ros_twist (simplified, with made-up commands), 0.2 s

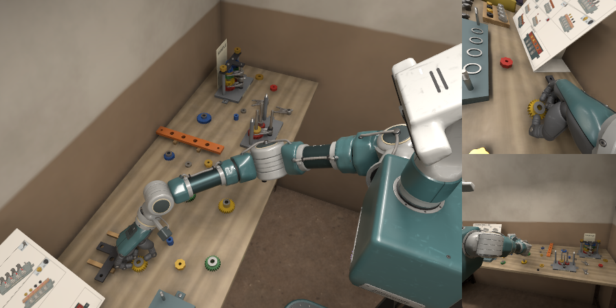R 614 148 8, -15 13 -98, 65 76 1, 19, tips 17 23 106, 17 70 108, 6 44 74, -10 40 66, -22 39 60. Base. Camera 214 427 924, 26 -62 -74, -92 -39 0

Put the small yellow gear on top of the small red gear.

twist: {linear: {x: 0.000, y: 0.000, z: 0.000}, angular: {x: 0.00, y: 0.00, z: 0.00}}
gripper: {position: 0.012}
thumb: {thumb_x: 0.001, thumb_y: 0.022, thumb_z: -0.002}
index: {index_x: 0.004, index_y: -0.024, index_z: 0.000}
middle: {middle_x: 0.000, middle_y: 0.000, middle_z: 0.000}
ring: {ring_x: 0.000, ring_y: 0.000, ring_z: 0.000}
little: {little_x: 0.000, little_y: 0.000, little_z: 0.000}
cmd_vel: {linear: {x: 0.000, y: 0.000}, angular: {z: 0.00}}
